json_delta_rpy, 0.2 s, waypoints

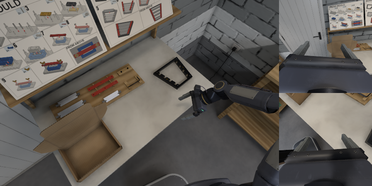R 503 -198 940, 20 62 -76, 89 -43 -12, 110. L 233 390 1235, 95 29 -7, 27 -94 -21, 110. Base. Camera 274 185 1755, 43 -23 -88, -40 -92 4

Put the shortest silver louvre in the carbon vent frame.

{"right": {"position": {"x": 0.9, "y": 1.7, "z": -10.9}, "rotation": {"roll": -2.0, "pitch": -3.7, "yaw": 5.0}}, "left": {"position": {"x": -0.2, "y": 0.1, "z": 0.0}, "rotation": {"roll": 0.0, "pitch": -0.1, "yaw": 0.0}}}
